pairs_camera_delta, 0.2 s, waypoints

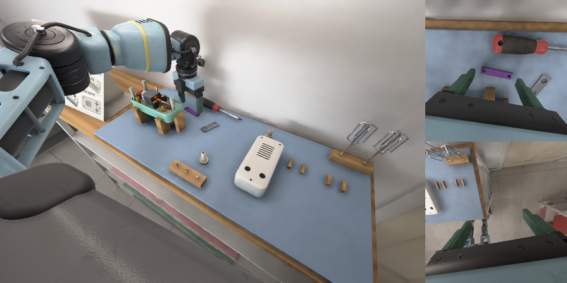R 445 51 127, -1 67 74, 91 32 -28, 110. L -85 -141 639, 0 67 74, 72 51 -46, 89. Base. Head 25 48. Camera 426, 0 -67 -74

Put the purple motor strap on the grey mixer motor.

R: position x=+0 y=+0 z=+0 | L: position x=+0 y=+6 z=+6 | base forward=+0 left=+0 turn_left=+0.0 | head pan=-0.1 tilt=+0.0
